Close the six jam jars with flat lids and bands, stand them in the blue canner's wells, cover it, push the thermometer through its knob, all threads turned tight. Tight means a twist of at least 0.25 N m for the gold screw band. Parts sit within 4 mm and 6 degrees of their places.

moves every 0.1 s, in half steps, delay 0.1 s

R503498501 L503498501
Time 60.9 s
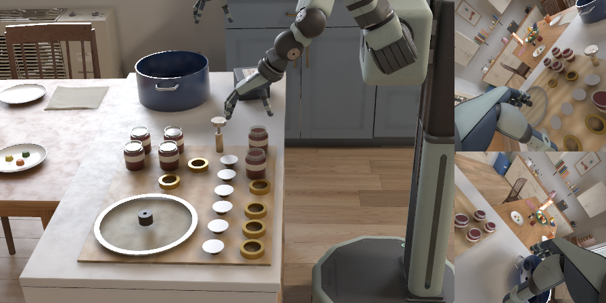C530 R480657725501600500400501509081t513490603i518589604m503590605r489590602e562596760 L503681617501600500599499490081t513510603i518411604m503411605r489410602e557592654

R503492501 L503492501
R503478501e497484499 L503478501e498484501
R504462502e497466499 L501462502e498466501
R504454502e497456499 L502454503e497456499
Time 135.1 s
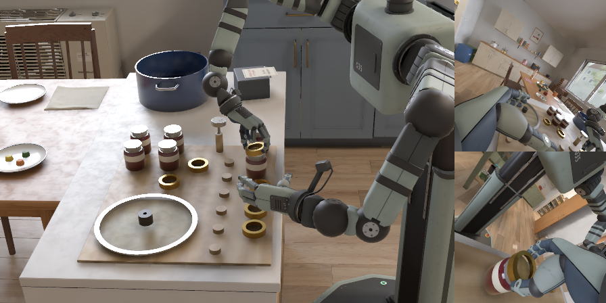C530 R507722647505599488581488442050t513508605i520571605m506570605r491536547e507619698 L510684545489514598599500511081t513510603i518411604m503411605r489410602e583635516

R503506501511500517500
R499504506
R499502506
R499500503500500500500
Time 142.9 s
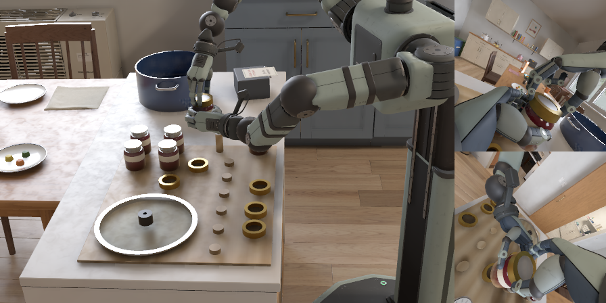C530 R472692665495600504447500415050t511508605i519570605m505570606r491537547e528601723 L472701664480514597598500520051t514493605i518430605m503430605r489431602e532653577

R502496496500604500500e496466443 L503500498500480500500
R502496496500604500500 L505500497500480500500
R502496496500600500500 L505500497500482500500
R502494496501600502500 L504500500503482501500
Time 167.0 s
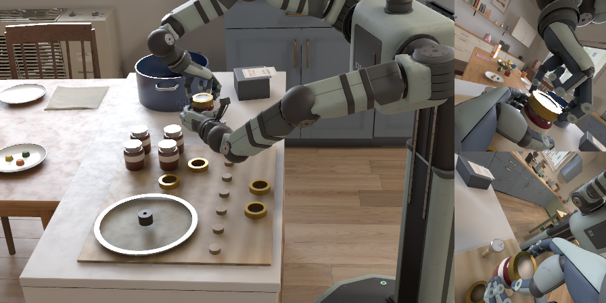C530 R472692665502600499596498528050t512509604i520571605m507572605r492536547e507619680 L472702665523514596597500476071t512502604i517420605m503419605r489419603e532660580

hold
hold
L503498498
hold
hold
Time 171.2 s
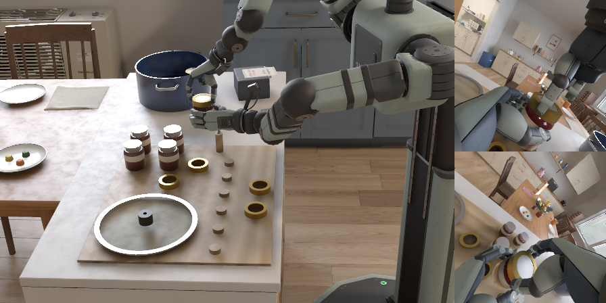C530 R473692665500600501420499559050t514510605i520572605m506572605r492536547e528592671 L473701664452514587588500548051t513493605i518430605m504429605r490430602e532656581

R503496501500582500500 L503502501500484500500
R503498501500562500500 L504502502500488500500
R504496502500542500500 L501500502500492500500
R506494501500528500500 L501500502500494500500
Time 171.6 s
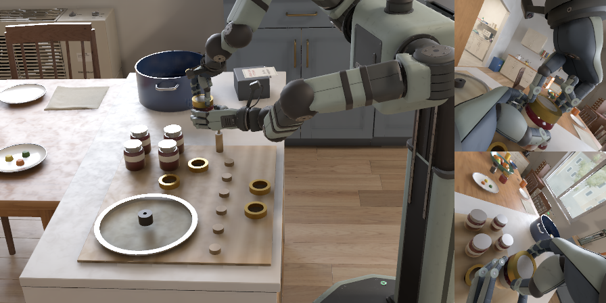C530 R472692664500600501462499593050t513510604i521572605m507572605r492536547e524598664 L473701664444514582583500556051t513493605i518430605m504429605r490430602e532658584

R504494500500518500500
R504496500500512500500 L502500499502496499500
R504494500500508500500
R504494500502506499500
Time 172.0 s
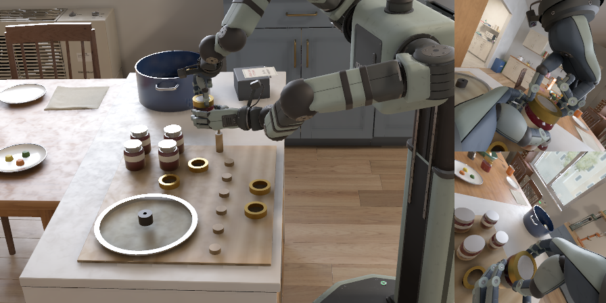C530 R473692664500600501473499596050t509510604i522571605m507573606r492536547e523600662 L473701664443514581581500558051t512493605i518430606m504429605r490430602e532658584

Rt509539487m498477494
R504496500500502500500
Rt511539487i495478497
R506494501
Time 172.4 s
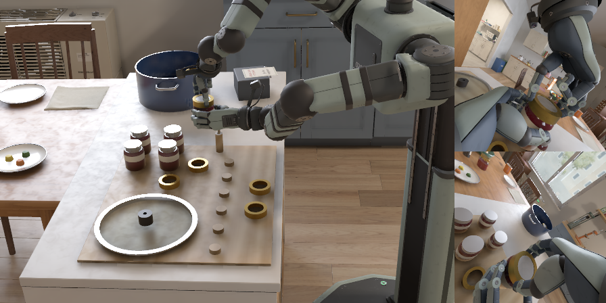C530 R472692664500600502475499597050t509510604i521571605m506573606r492536547e523600662 L473701664443514581582500558051t512493605i518430606m504429605r490430602e532658584

L500500500500496500500
R504494500500504500500 L500500500500494500500
R504496500500508500500t511540487 L500500500500492500500
R506496501500508500500 L500500500500490500500
R504494500499506498500
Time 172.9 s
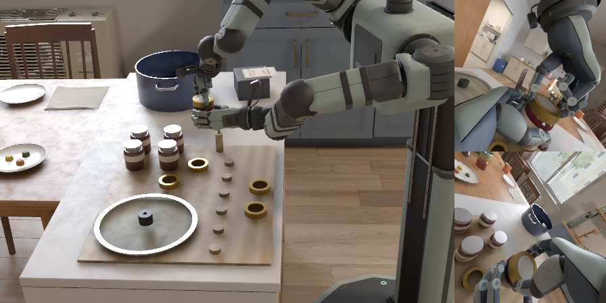C530 R472692664500600502477498597050t510510604i521572606m506573606r492536547e523601662 L473701664441515579580500560051t511493605i518430606m504430605r490430602e532658585

R504494500t512540486 L500500500
Lt506458487i499522495m499510498r500506500
hold
hold
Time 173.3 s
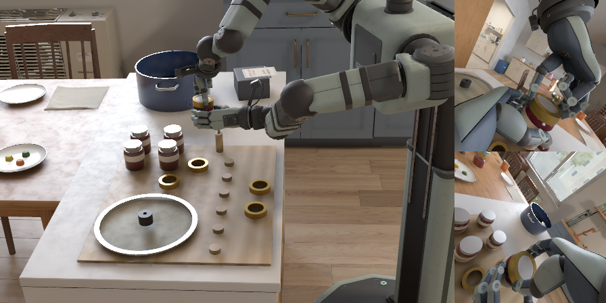C530 R472692664500600502478499598050t510510604i521572606m506573606r492536547e523601662 L473701664440515579580500561051t511493604i518430606m504429605r490430602e532659585

R504494500500484500500 Lt504473496i499514498m500506499r500504500
R504494500500468500500t513540486i495477496 Lt500495500i500502500m500501500r500501500
R506494498500476500500 Lt499501500i500499500m500499500r500499500
Lm500499500
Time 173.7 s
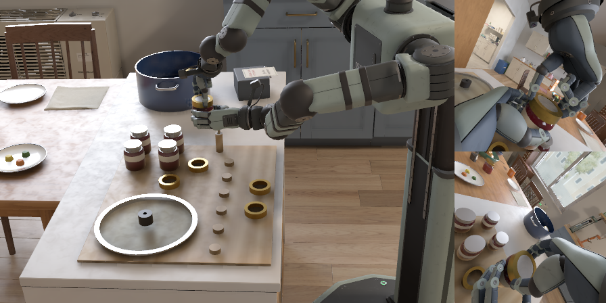C530 R473692665500600502465498594050t518510605i519572606m505572606r492536547e524598663 L473701664439515578579500561053t512494604i518429605m504429605r489429602e532659585

R503496498499498498500t501540487i498478496m500480494 Lt499500500m500499500r500498500
Rt495540487m501482495 Lt499500500i500499500
Rt493540487 Lt500503500i500497500m500496500r500495500
Rt492540487i500479497 Lt501508500i500492500m500493500r500493500
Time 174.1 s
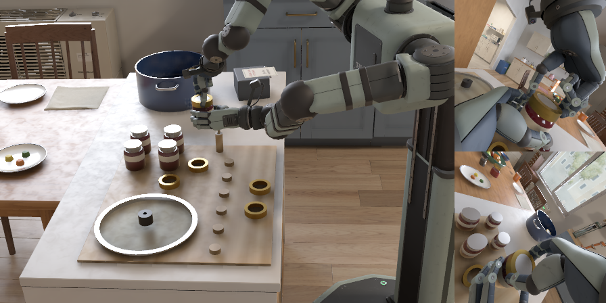C530 R473692665501600502463499593048t525510604i517572605m504569605r492536547e524598663 L473702664439515578578500562056t511496604i518427605m504427605r489427602e532659586

Li499490500m500490500r500490500
Rt493540487
Lt501501500i499498500m500497500r500497500
Rt495539487i500478497m501480494 Lt501499500r500501500
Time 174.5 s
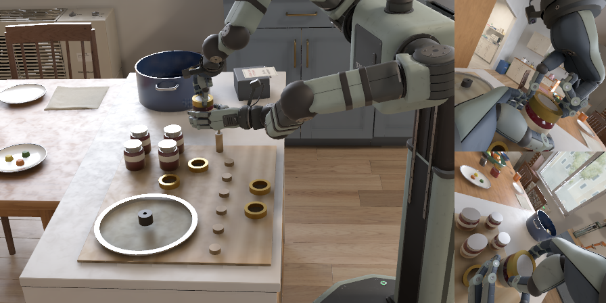C530 R473692665501600502463499593049t518510604i518572605m504571605r492536547e524598664 L473702664439515578578500562074t512504604i518417605m504417605r489417602e532659586

R502498499 Li500502500m500502500
L503498501
R502498499
hold
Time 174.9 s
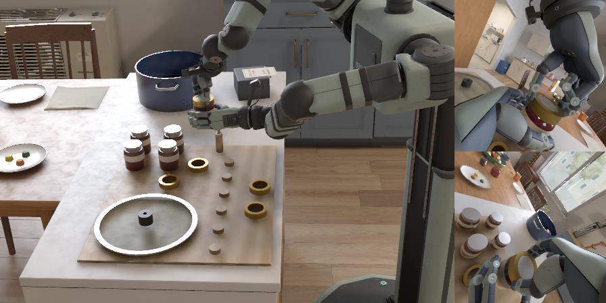C530 R473692664501600502463499593050t511510604i520572605m506573605r492536547e524598663 L473702664439515578578500562071t512502604i517419606m504419605r489419602e532659586

hold
hold
hold
L512496485501504502500
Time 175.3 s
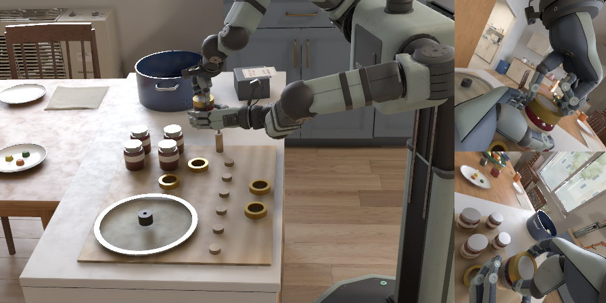C530 R472692664501600502463499593050t511510604i520571605m506573605r492536547e524598663 L473702664439515578578500562071t512502604i517419605m504419605r489419602e532659586

R502496503 L523492466501510502500
R501496516500494500500 L538486440500518500500
R497496535500488500500 L548482416500524500500
R492494569500478500500 L549480395500522500500e504430447
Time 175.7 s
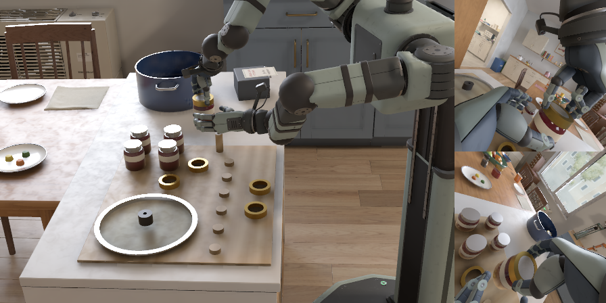C530 R472692668501600502459499591050t511510604i520571605m506573605r492536547e524597666 L480699653448514584585500552071t512502604i517419605m504419605r489419602e531648579

R489494600500468500500 L542480385500520500500
R487494623500462500500 L538480378500518500500e520464420
R485494631500458500500t505540487i498479497m500478494 L536478375501516502500e535480377
R484494630500456500500 L533478374501516502500e552482367
